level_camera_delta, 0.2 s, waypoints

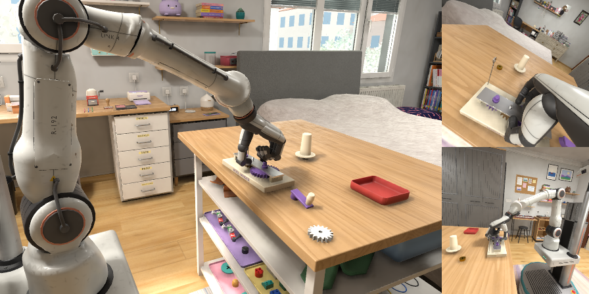R 112 358 897, -9 99 14, 88 1 47, 18, tips 24 38 155, 24 94 156, 9 61 106, -14 57 94, -30 55 85. Base. Camera 393, 0 32 95, 100 0 0

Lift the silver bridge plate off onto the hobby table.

R500500500500500500499t500502499i500497499m500500499r500500499l500500499 B500500500
